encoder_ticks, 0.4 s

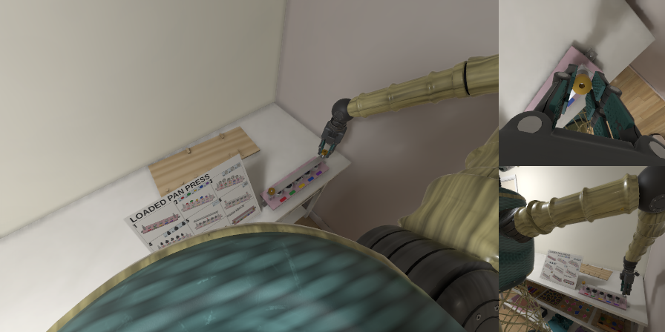R joints 133 67 8 108 -85 -46 -102, 576 -569 121, 0 0 -100, -77 -63 0, 25. Torso joints 837. Base. Head -20 54. Camera 119 -27 856, 55 -20 -81, -34 -94 0
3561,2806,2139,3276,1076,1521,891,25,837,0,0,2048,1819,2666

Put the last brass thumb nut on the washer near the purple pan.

3550,2802,2142,3273,1075,1529,894,17,837,0,0,2048,1818,2665
